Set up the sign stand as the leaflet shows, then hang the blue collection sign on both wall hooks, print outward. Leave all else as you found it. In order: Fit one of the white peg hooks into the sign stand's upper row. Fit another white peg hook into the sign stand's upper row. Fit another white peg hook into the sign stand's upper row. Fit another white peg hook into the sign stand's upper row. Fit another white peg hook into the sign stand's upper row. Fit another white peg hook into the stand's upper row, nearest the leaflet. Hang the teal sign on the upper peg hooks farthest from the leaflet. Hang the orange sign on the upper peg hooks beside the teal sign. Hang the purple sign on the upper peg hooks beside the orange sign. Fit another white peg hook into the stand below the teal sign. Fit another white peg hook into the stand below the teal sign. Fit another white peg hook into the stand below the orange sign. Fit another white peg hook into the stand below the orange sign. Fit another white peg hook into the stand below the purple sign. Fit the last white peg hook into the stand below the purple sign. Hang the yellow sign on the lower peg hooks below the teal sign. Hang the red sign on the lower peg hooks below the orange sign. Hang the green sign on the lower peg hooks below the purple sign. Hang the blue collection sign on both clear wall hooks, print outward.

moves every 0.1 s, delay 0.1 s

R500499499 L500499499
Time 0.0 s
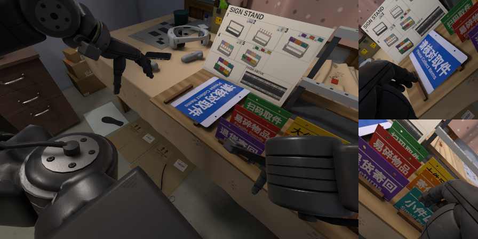C548 R549584287500600500570500571081t513490603i518589604m503590605r489590602l476588586e582497233 L472561334500600500430500429081t513510603i518411604m503410605r489410602l476412586e395532277 E546548

Rm500499500
Ri498500500m500484499r500491501l500498501
Ri496500500m500463488r500464495l502480506
R500500498i496500500m501452468r502446473l505455497
Ri497500500m502463463r502456456l506448473
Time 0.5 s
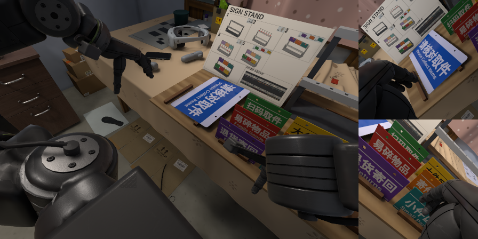C548 R549584287500600500570500571074t513490603i515589604m503563600r489567602l477576590e582497233 L472561334500600500430500429081t513510603i518411604m503410605r489410602l476412586e395532277 E546548

Rm502483472r502478462l504466460
hold
Rm500499495r500500495l500500487
Rm500500496r500500498l501500498
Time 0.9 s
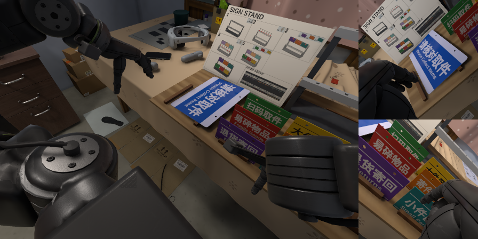C548 R549584287500600500570500571060t513489603i513589604m505536566r491533560l482532555e582497233 L472561334500600500430500429081t513510603i518411604m503410605r489410602l476412586e395532277 E546548

R500498499r500501496l500500498 L500498498
R500496499r500500498e500496500 L500495498e500496499
R500491499r500500498e500492501 L500491498e500492499
R500487499r500500499e500486501 L500487499e500487500
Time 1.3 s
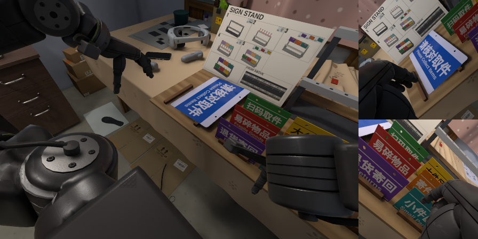C548 R549584287500600500570500571061t513489603i513589604m505536563r491533556l482533551e582497232 L472560334500600500430500429081t513510603i518411604m503410605r489410602l476412586e395532277 E546548

R500482499e500482501 L500482499e500482500
R500478499e500478500 L500477499e500478500
R500473498e500475499 L500473498e500476500
R500469498e500473497 L500469498e500474501
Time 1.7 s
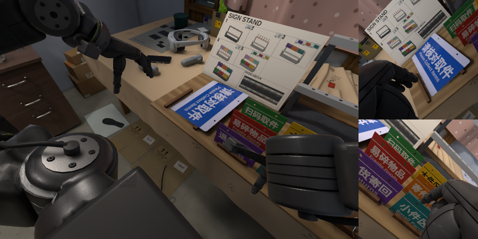C548 R549584287500600500570500571061t513489603i513589604m505536563r491533556l482533550e582497232 L472560334500600500430500429081t513510603i518411604m503410605r489410602l476412586e395532277 E546548

R500470498e500473498 L500470498e500474501
R500471499e500473499 L500471499e500474501
R500473499e500474500 L500473499e500474500
R500474499e500474500 L500474499e500475500
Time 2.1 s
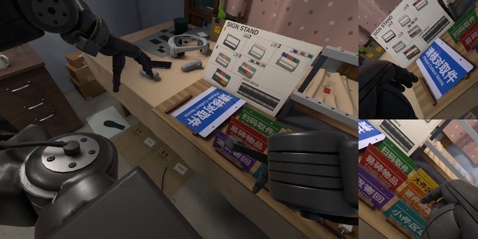C548 R549583287500600500570500571061t513489603i513589604m505536563r491533556l482533550e582498232 L472559334500600500430500429081t513510603i518411604m503410605r489410602l476412586e395533277 E546548

R500474499e500475500 L500474498e500475500
R500474498e500475500 L500473498e500475500
R500475498e500475500 L500474498e500475500
R500476498e499475501 L500475499e500475500
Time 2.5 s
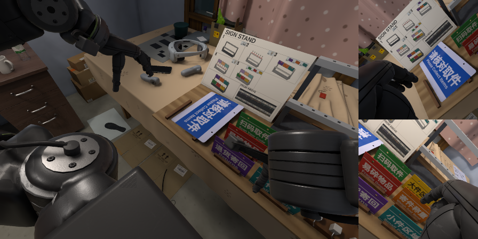C548 R549582287500600500570500571061t513489603i513589604m505536563r491533556l482533550e583497231 L472559334500600500430500429081t513510603i518411604m503410605r489410602l476412586e395531277 E546548

R500475499e499475500 L500475499e500475500
R500474499e500475500 L500474499e500476500
R500475499e500475500 L500475498e500476500
R500475498e500476501 L500475498e500476500
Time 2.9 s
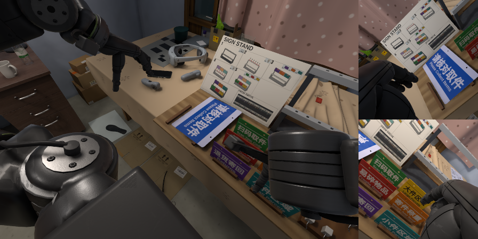C548 R549582287500600500570500571061t513489603i513589604m505536563r491533556l482533550e582498231 L472559334500600500430500429081t513510603i518411604m503410605r489410602l476412586e395532277 E546548

R500476498e500476501 L500476498e500476499
R500476498e500476501 L500475498e500476500
R500474499e500475500 L500474498e500475500
R500474499e499475501 L500474498e500475500
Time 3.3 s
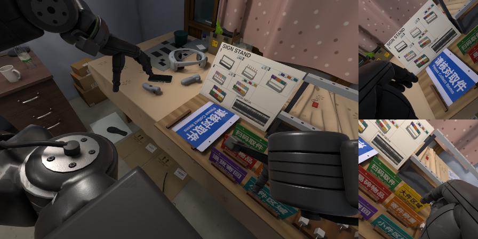C548 R549583287500600500570500571061t513489603i513589604m505536563r491533556l482533550e583498231 L472559334500600500430500429081t513510603i518411604m503410605r489410602l476412586e395533277 E546548

R500473499e499474500 L500473499e500475500
R500475498e499475501 L500475499e500475500
R500475498e500475500 L500474499e500475500
R500476498e500476501 L500476498e500476500
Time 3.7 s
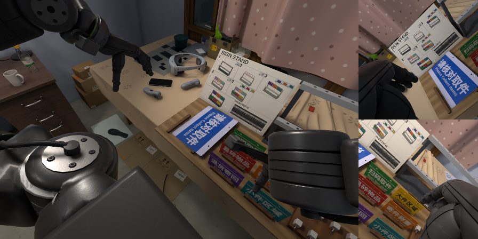C548 R549582287500600500570500571061t513489603i513589604m505536563r491533556l482533550e582498231 L472559334500600500430500429081t513510603i518411604m503410605r489410602l476412586e395533277 E546548

R500476498e500476501 L500475498e500476500
R500475499e500475501 L500475498e500476500
R500474499e499475501 L500474498e500475500
R500474499e499474500 L500474498e500474500
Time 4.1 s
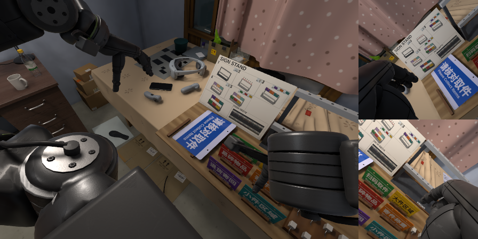C548 R549583287500600500570500571061t513489603i513589604m505536563r491533556l482533550e582498231 L472559334500600500430500429081t513510603i518411604m503410605r489410602l476412586e395533277 E546548

R500475498e500475500 L500474498e500475500
R500475498e500475500 L500475498e500475500
R500475498e500475500 L500475498e500475500
R500475498e500475501 L500475498e500475500
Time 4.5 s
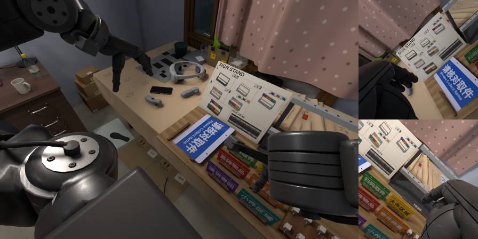C548 R549583287500600500570500571061t513489603i513589604m505536563r491533556l482533550e582497231 L472559334500600500430500429081t513510603i518411604m503410605r489410602l476412586e395531277 E546548

R500477498e499476503 L500477498e500475499
R500481498e499477505 L500480498e499476499
R500485498e499482504 L500485498e500481499
R500490499e499489502 L500490498e500488500
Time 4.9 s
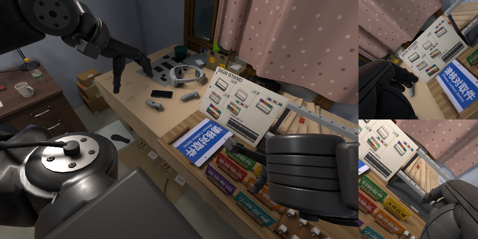C548 R549584287500600500570500571061t513489603i513589604m505536563r491533556l482533550e582498232 L472560334500600500430500429081t513510603i518411604m503410605r489410602l476412586e395533277 E546548

hold
L501497499
hold
hold
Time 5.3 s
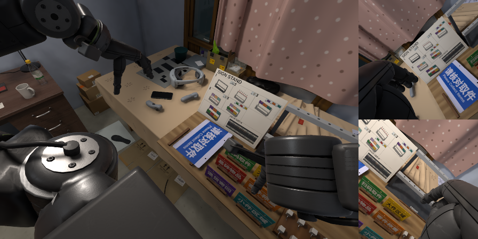C548 R549584287500600500570500571061t513489603i513589604m505536563r491533556l482533550e582497233 L472561334500600500430500429081t513510603i518411604m503410605r489410602l476412586e395532277 E546548

hold
hold
B504502500
B514508500
R501500500 B526516501
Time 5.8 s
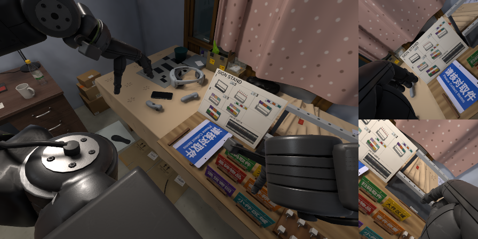C548 R549584287500600500570500571061t513489603i513589604m505536563r491533556l482533550e582497233 L472560335500600500430500429081t513510603i518411604m503410605r489410602l476412586e395532278 E546548

B537522502
L503503509 B545527502
B549529501
B548528501
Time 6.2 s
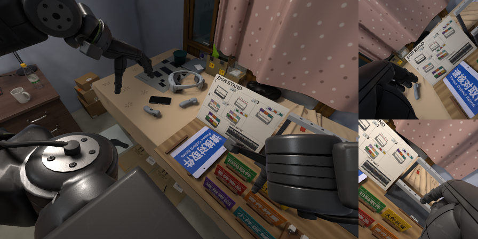C548 R549584288500600500570500571061t513489603i513589604m505536563r491533556l482533550e583498234 L473560335500600500430500429081t513510603i518411604m503410605r489410602l476412586e396532279 E546548

B543525502
B534520501
B522513501
B509505500
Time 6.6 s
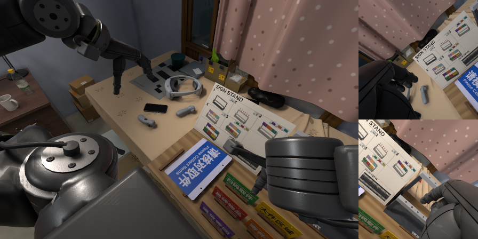C548 R548585286500600499570501571061t513489603i513589604m505536563r491533556l482533550e582497231 L472561334500600499430499429081t513510603i518411604m503410605r489410602l476412586e395532275 E546548

hold
hold
hold
hold
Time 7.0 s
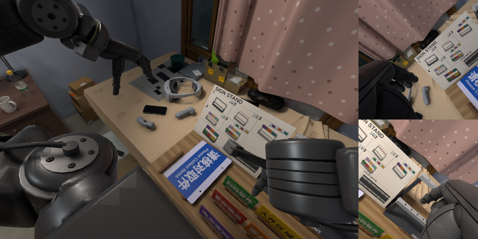C548 R548584286500600500570500571061t513489603i513589604m505536563r491533556l482533550e582497232 L472560334500600500430500429081t513510603i518411604m503410605r489410602l476412586e395532276 E546548

hold
E492500
E470501
E438502
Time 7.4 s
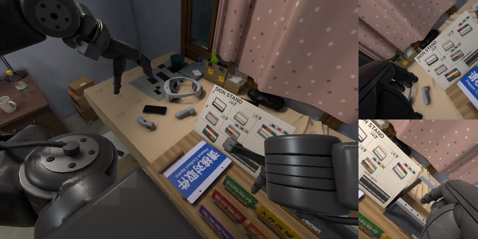C548 R548584287500600500570500571061t513489603i513589604m505536563r491533556l482533550e582497232 L472561334500600500430500429081t513510603i518411604m503410605r489410602l476412586e395532276 E546548

E405504
E380505
E368505
E370505
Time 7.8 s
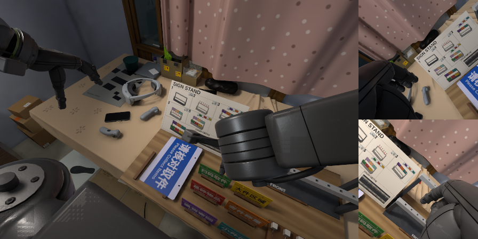C549 R526584299500600500542500591061t513489603i513589604m505536563r491533556l482533550e576497260 L438560318500600500458500409081t513510603i518411604m503410605r489410602l476412586e385531238 E526549

E386505
E416504
E451502
R502499498
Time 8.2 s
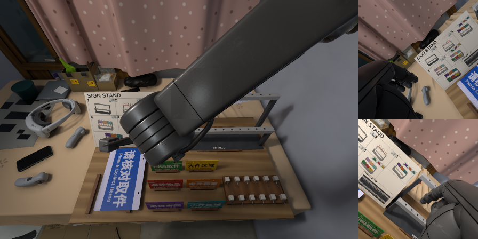C550 R488584302500600500492500600061t513489603i513589604m505536563r491533556l482533550e552497292 L403560275500600500508500400081t513510603i518411604m503410605r489410602l476412586e396531178 E496550

hold
hold
hold
hold
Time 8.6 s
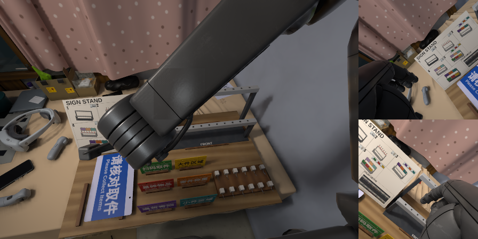C550 R483583300500600500484500599061t513489603i513589604m505536563r491533556l482533550e546497296 L399560267500600500516500401081t513510603i518411604m503410605r489410602l476412586e400531171 E492550

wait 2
R501502495496502503500
R498507486488506507500e506507508
R494512474476512514500e511514514
R488513462463520521500e518521520
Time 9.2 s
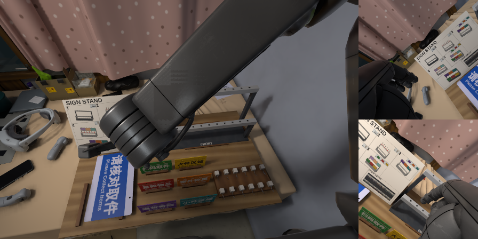C550 R482585297495600491488508599061t513489603i513589604m505536563r491533556l482533550e547498297 L399560267500600500516500401081t513510603i518411604m503410605r489410602l476412586e401531171 E492550

R482509451450529527500e526531526 L502499499
R476497445437539531500e533541530
R470480447425549532500e540551531
R466460461413559531500e546561529
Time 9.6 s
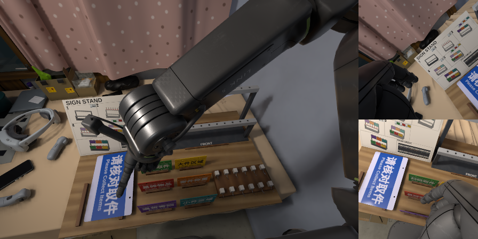C550 R474586279454570445511565575061t513489603i513589604m505536562r491533556l482533550e555507305 L399560267500600500516500401081t513510603i518411604m503410605r489410602l476412586e401531170 E492550

R467443488402567528500e552570524
R474436524392572525500
R489444564385575522500
R511467599380576520500
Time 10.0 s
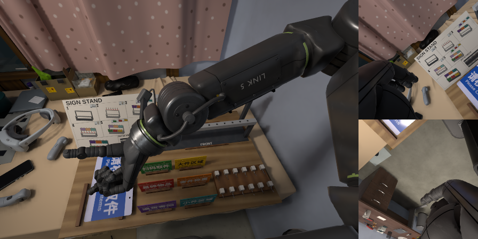C550 R460565277404487477498590457061t513489603i513589604m505536562r491533556l482533550e571528314 L399560267500600500516500401081t513510603i518411604m503410605r489410602l476412586e401531170 E492550

R537502622379576520500e560581482
R565542626381576521500e558575471
R589577612389576522500e555564462
R608602584399577521500
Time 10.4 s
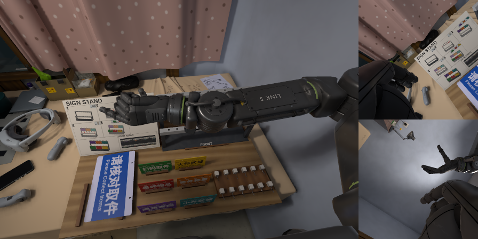C550 R469564316427506568432491428061t513489603i513589604m505536562r491533556l482533550e591554310 L399560266500600500516500401081t513510603i518411604m503410605r489410602l476412586e401531170 E492550

R618613551411577517500
R619613517424574512500
R613601490438569506500
R600583473451560501500
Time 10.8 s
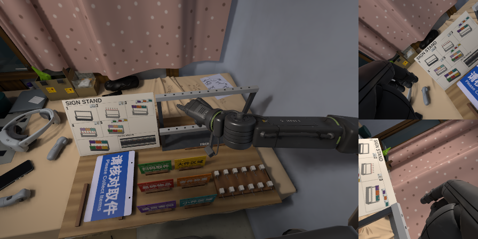C550 R509603340484581556425453546061t513489603i513589604m505536562r491533556l482533550e608569294 L399560266500600500516500401081t513510603i518411604m503410605r489410602l476412586e400531170 E492550

R582563466462550497500
R562543468473538496500
R540526476482525496500
R521513486491513497500
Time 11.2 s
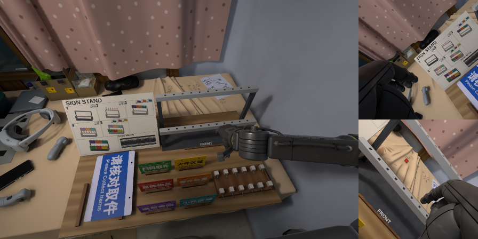C550 R540629330507599511473491596061t513489603i513589604m505536562r491533556l482533550e616571283 L399560267500600500516500401081t513510603i518411604m503410605r489410602l476412586e400531171 E492550

hold
hold
hold
hold
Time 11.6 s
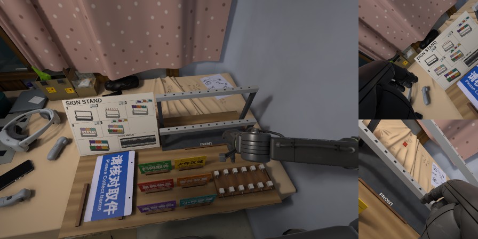C550 R546632326510599502484499599061t513489603i513589604m505536562r491533556l482533550e617571282 L399560267500600500516500401081t513510603i518411604m503410605r489410602l476412586e400531170 E492550

hold
R501499499
R501499498
hold
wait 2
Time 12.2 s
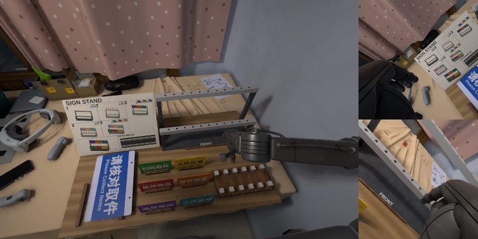C550 R546632326510599502483500599061t513489603i513589604m505536562r491533556l482533550e617571282 L399560267500600500516500401081t513510603i518411604m503410605r489410602l476412586e400531170 E492550

R500507499t500501500i500499500
R500518499t500507501i500493501
R499534498t500511501i500488501
R499547498499501500500t500515501i500485501
R498557497t500513500i500486500
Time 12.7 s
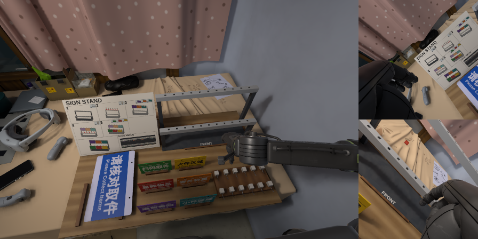C550 R546638326510599502484500599051t513496604i513582605m505536562r491533556l482533550e616573282 L399560267500600500516500401081t513510603i518411604m503410605r489410602l476412586e400531170 E492550

R498562497t500512500i500487500
R498562497t500513500i500489500
R499558497t500513499i500489499m500500499r500501499l500500499
R499551497t499500500i500499500m499500500r500501500
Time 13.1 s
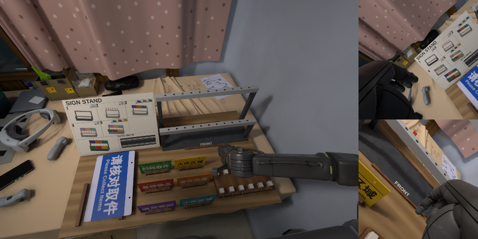C550 R545659325510599501484501599027t513511605i513565605m505536562r491533556l482533550e611584283 L399560267500600500516500401081t513510603i518411604m503410605r489410602l476412586e400531170 E492550

R500543498t500501500i500499500m499500500e486520501
R500535499t501511498i501488498m500500499r500500499e487516502
R500527499t503529491i504472490m501500497r500500497l501501498
R500516499t500502500i500499500m501500500r500499500l501500501
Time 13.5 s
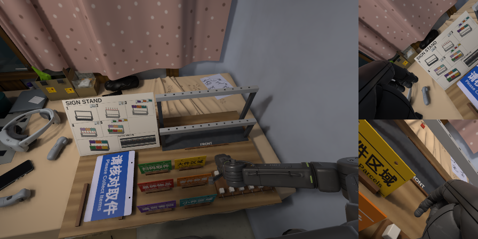C550 R544674325510599501484501599021t512515604i513562605m505536562r492534555l482533550e606591283 L399560267500600500516500401081t513510603i518411604m503410605r489410602l476412586e400531170 E492550

R501507499t499491502i497512503r500500501
Rm500500502l500500501
hold
Ri499502500
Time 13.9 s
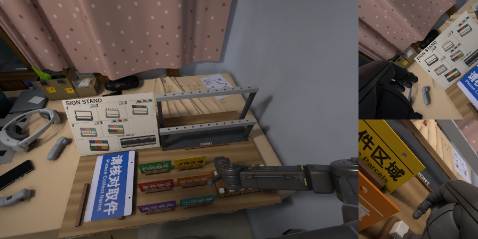C550 R545680324510599501484501599015t513520604i513559605m506536562r492534555l482533550e604593282 L399560267500600500516500401081t513510603i518411604m503410605r489410602l476412586e400531170 E492550

hold
R500501500t500501500i500498500
R500506500
R500513500
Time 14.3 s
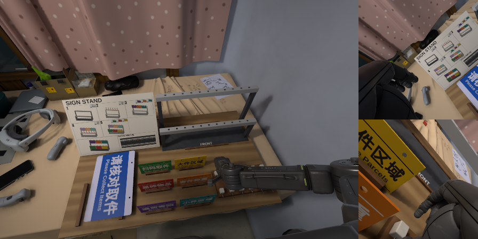C550 R545680325510599501484501599018t512518604i513560606m506536562r492534555l482533550e604593282 L399560267500600500516500401081t513510603i518411604m503410605r489410602l476412586e400531170 E492550

R500517499t500501500
R501518500
R500512499
hold
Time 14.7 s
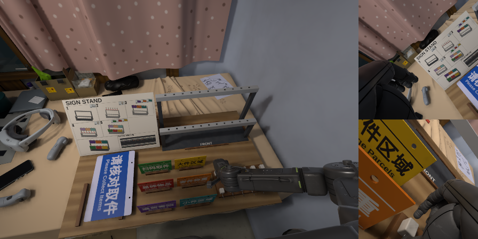C550 R544686325510599501484501599016t513519604i513559606m506536562r492534555l482533550e602596282 L399560267500600500516500401081t513510603i518411604m503410605r489410602l476412586e400531170 E492550

hold
Rt500502500i500496500
Rt500505500i500494500
R501500500i500493500
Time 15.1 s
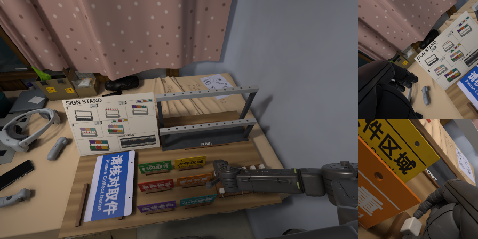C550 R544686325510599501484501599014t513520604i513558606m506536562r492534555l482533550e601597282 L399560267500600500516500401081t513510603i518411604m503410605r489410602l476412586e400531170 E492550

Rt500504500i500493500
Rt500504500i501493500
Rt500503499i501495498
Rt501508498i502491497m500500498r500500498l500500499
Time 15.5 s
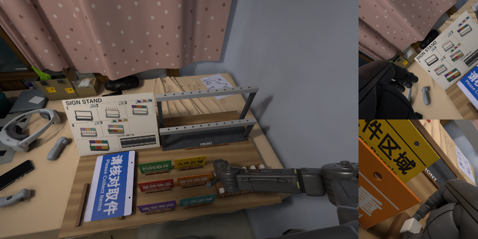C550 R544686325510599501484501599009t513523605i513552607m506536562r492534555l482533550e602597282 L399560267500600500516500401081t513510603i518411604m503410605r489410602l476412586e400531170 E492550

Rt501513496i502488495m500500497l500500498
Rr500500498l501500498
Ri502487496m500500497r500500498l501501498
Rm500500497r500500498l501501498
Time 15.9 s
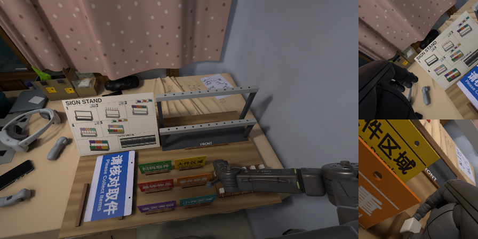C550 R544687325510599501484501599007t513524604i513552605m506537560r492534553l482533548e601597282 L399560267500600500516500401081t513510603i518411604m503410605r489410602l476412586e400531170 E492550

Rt501513497r500500498
hold
Rm500500497r500500498l500500498
R500498499
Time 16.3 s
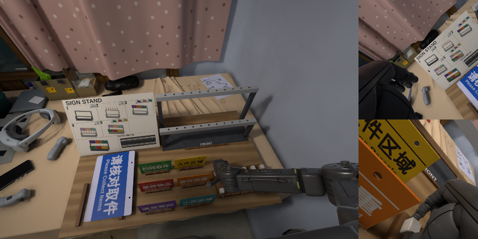C550 R544686325510599501484501599007t513524605i514552606m506537557r492534551l483534546e601597282 L399560267500600500516500401081t513510603i518411604m503410605r489410602l476412586e400531170 E492550

R500493499
R500487499t502512496m500501498r500501498l500500498
R501480499
R501474500
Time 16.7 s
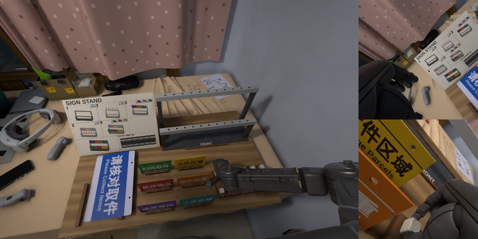C550 R544684325510599501484501599007t513524605i514552606m506537554r492534549l482534544e602596282 L399560267500600500516500401081t513510603i518411604m503410605r489410602l476412586e400531170 E492550

R504466505e513480504
R509459513r500501499l500501500e515474505
R517455525e517469505
R523455535e517468504
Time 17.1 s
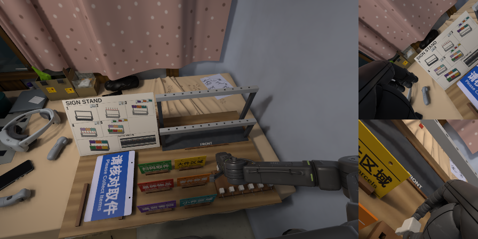C550 R546673327510599501484500599008t513524604i514552606m506538553r492535548l482534543e607590283 L399560267500600500516500401081t513510603i518411604m503410605r489410602l476412586e400531171 E492550

R527456541
R528456544
R529455544
R529456544
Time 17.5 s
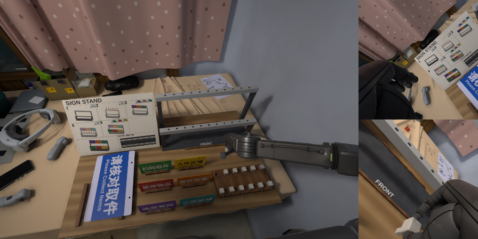C550 R555656342510599501484501599008t513524604i514552606m506538553r492536547l482535543e612579284 L399560267500600500516500401081t513510603i518411604m503410605r489410602l476412586e400531170 E492550

R529455544
R529455544
R529455544
R528455544
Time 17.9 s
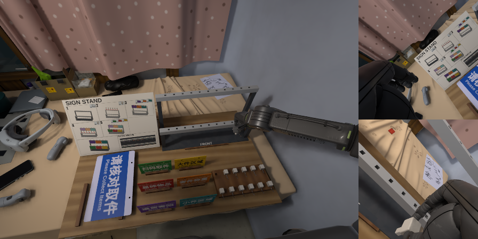C550 R565640358510599501484501599008t513524604i514552606m506538553r492536547l482535543e615570285 L399560267500600500516500401081t513510603i518411604m503410605r489410602l476412586e400531170 E492550

R528455544
R528455543e494482514
R528455543e492484515
R528456544
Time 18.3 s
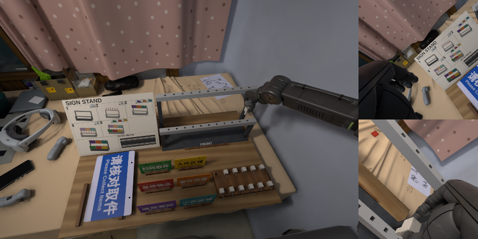C550 R574625374510599501484501599008t513524604i514552606m506538553r492536547l482535543e614565288 L399560267500600500516500401081t513510603i518411604m503410605r489410602l476412586e400531170 E492550

R525459547
R521465550
R512478551
R503492547
